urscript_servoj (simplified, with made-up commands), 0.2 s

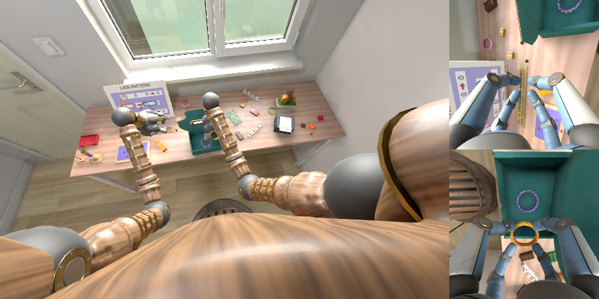R joints -43 15 29 100 -8 -112 57, 595 -61 880, 0 0 -100, 71 -71 1, 58, tips 0 -38 179, 40 0 178, 1 40 179, -39 0 179. L joints -1 8 8 111 15 -95 38, 682 238 941, 41 -22 -88, -71 -68 -16, 28, tips 0 24 179, 24 0 179, 0 -24 179, -24 0 179. Torso joints 488. Base. Camera 96 -12 1711, 42 -10 -90, -22 -98 0
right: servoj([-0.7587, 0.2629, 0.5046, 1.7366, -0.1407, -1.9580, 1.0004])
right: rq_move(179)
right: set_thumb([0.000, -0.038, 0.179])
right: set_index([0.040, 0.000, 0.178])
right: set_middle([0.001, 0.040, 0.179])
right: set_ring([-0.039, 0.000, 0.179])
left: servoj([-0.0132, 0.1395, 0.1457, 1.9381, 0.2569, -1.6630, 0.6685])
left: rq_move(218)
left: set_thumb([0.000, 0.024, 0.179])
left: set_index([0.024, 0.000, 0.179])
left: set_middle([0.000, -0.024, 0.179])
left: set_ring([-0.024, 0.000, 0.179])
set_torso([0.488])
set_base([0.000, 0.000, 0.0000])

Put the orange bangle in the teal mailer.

right: servoj([-0.7908, 0.3062, 0.4783, 1.6798, -0.1494, -1.9404, 1.0608])
right: rq_move(198)
right: set_thumb([0.000, -0.031, 0.176])
right: set_index([0.029, 0.000, 0.175])
right: set_middle([0.000, 0.028, 0.175])
right: set_ring([-0.026, 0.000, 0.174])
left: servoj([-0.0139, 0.1361, 0.1453, 1.9409, 0.2546, -1.6547, 0.6689])
set_base([0.000, 0.000, 0.0001])
